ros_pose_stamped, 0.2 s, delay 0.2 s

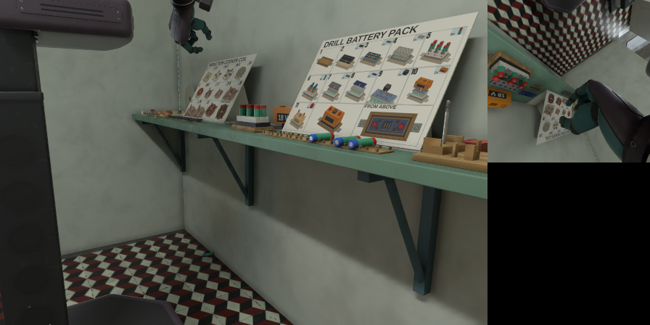R 365 35 1052, 84 49 -23, -47 44 -77, 14, tips 16 26 124, 15 67 126, 6 44 74, -10 40 66, -21 39 60. Base. Camera -60 -874 907, 51 84 -19, 85 -52 0
pose: {position: {x: 0.3646, y: 0.0350, z: 1.0519}, orientation: {x: -0.517, y: 0.590, z: -0.116, w: 0.609}}
gripper: {position: 0.0139}
thumb: {thumb_x: 0.0155, thumb_y: 0.0264, thumb_z: 0.1244}
index: {index_x: 0.0151, index_y: 0.0670, index_z: 0.1256}
middle: {middle_x: 0.0065, middle_y: 0.0437, middle_z: 0.0744}
ring: {ring_x: -0.0097, ring_y: 0.0403, ring_z: 0.0658}
little: {little_x: -0.0215, little_y: 0.0392, little_z: 0.0596}
base: {forward: 0.0000, left: 0.0000, turn_left: 0.000}

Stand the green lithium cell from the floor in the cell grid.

pose: {position: {x: 0.3646, y: 0.0361, z: 1.0519}, orientation: {x: -0.518, y: 0.590, z: -0.118, w: 0.608}}
gripper: {position: 0.0136}
thumb: {thumb_x: 0.0157, thumb_y: 0.0263, thumb_z: 0.1245}
index: {index_x: 0.0150, index_y: 0.0668, index_z: 0.1255}
middle: {middle_x: 0.0064, middle_y: 0.0431, middle_z: 0.0741}
ring: {ring_x: -0.0097, ring_y: 0.0403, ring_z: 0.0659}
little: {little_x: -0.0209, little_y: 0.0391, little_z: 0.0591}
base: {forward: 0.0014, left: 0.0495, turn_left: 0.000}
